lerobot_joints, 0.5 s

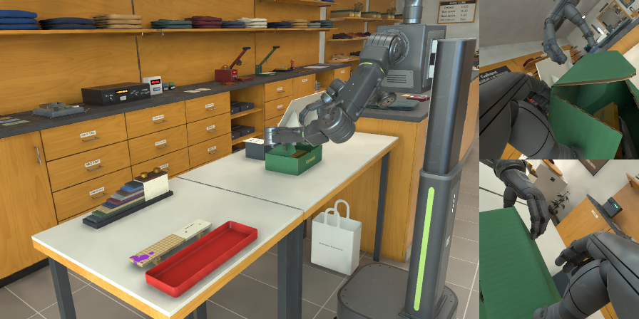R joints 35 24 -66 116 18 -62 32, 428 64 992, 16 15 -98, 69 69 22, 55, tips 12 5 105, 18 73 105, 3 73 105, -11 74 102, -23 75 92. L joints 6 42 -20 84 125 -58 -96, 457 201 932, 22 -59 -77, -27 72 -64, 54, tips 12 -6 104, 17 -75 105, 3 -70 105, -10 -66 102, -23 -68 91. Torso joints 859. Base. Camera -438 1532 1372, 63 -72 -31, -76 -65 -3
{"right_j1.pos": 34.9, "right_j2.pos": 24.0, "right_j3.pos": -66.3, "right_j4.pos": 116.4, "right_j5.pos": 17.6, "right_j6.pos": -62.3, "right_j7.pos": 32.4, "right_grip.pos": 68, "right_thumb_x.pos": 12.1, "right_thumb_y.pos": 5.2, "right_thumb_z.pos": 104.8, "right_index_x.pos": 17.7, "right_index_y.pos": 73.0, "right_index_z.pos": 105.1, "right_middle_x.pos": 3.1, "right_middle_y.pos": 72.7, "right_middle_z.pos": 105.2, "right_ring_x.pos": -10.7, "right_ring_y.pos": 73.5, "right_ring_z.pos": 102.2, "right_little_x.pos": -22.9, "right_little_y.pos": 75.2, "right_little_z.pos": 91.6, "left_j1.pos": 6.2, "left_j2.pos": 42.5, "left_j3.pos": -20.2, "left_j4.pos": 83.6, "left_j5.pos": 124.6, "left_j6.pos": -57.5, "left_j7.pos": -96.2, "left_grip.pos": 67, "left_thumb_x.pos": 12.4, "left_thumb_y.pos": -6.2, "left_thumb_z.pos": 104.2, "left_index_x.pos": 16.9, "left_index_y.pos": -74.7, "left_index_z.pos": 105.0, "left_middle_x.pos": 3.3, "left_middle_y.pos": -70.4, "left_middle_z.pos": 105.1, "left_ring_x.pos": -10.5, "left_ring_y.pos": -66.2, "left_ring_z.pos": 102.5, "left_little_x.pos": -23.5, "left_little_y.pos": -67.8, "left_little_z.pos": 91.4, "t1.pos": 859.1, "forward.pos": 0.0, "left.pos": 0.0, "turn_left.pos": 0.0}

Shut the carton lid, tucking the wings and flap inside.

{"right_j1.pos": 30.1, "right_j2.pos": 15.5, "right_j3.pos": -68.0, "right_j4.pos": 111.7, "right_j5.pos": 3.8, "right_j6.pos": -65.4, "right_j7.pos": 39.5, "right_grip.pos": 68, "right_thumb_x.pos": 12.1, "right_thumb_y.pos": 5.5, "right_thumb_z.pos": 104.8, "right_index_x.pos": 17.7, "right_index_y.pos": 73.1, "right_index_z.pos": 105.0, "right_middle_x.pos": 3.1, "right_middle_y.pos": 72.8, "right_middle_z.pos": 105.2, "right_ring_x.pos": -10.6, "right_ring_y.pos": 73.3, "right_ring_z.pos": 102.2, "right_little_x.pos": -22.9, "right_little_y.pos": 75.3, "right_little_z.pos": 91.7, "left_j1.pos": 6.3, "left_j2.pos": 42.4, "left_j3.pos": -20.2, "left_j4.pos": 83.5, "left_j5.pos": 124.5, "left_j6.pos": -57.5, "left_j7.pos": -96.3, "left_grip.pos": 62, "left_thumb_x.pos": 12.6, "left_thumb_y.pos": -8.1, "left_thumb_z.pos": 104.3, "left_index_x.pos": 17.2, "left_index_y.pos": -71.3, "left_index_z.pos": 105.3, "left_middle_x.pos": 3.3, "left_middle_y.pos": -70.1, "left_middle_z.pos": 105.2, "left_ring_x.pos": -10.5, "left_ring_y.pos": -66.1, "left_ring_z.pos": 102.4, "left_little_x.pos": -23.5, "left_little_y.pos": -67.8, "left_little_z.pos": 91.4, "t1.pos": 859.1, "forward.pos": -0.1, "left.pos": 0.0, "turn_left.pos": 0.0}
